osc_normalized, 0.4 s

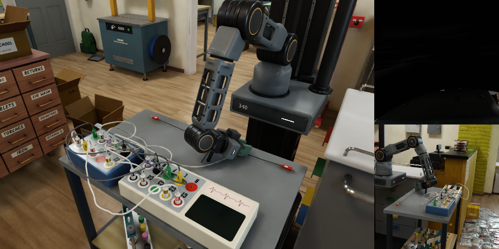R 355 43 866, -77 43 -47, -49 -87 1, 21. Base. Camera 1004 283 1372, -69 -50 -53, -59 81 1

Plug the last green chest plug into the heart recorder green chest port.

[-0.001, 0.000, -0.022, 0.000, 0.000, 0.000, 0.55, 0.000, 0.000, 0.000]
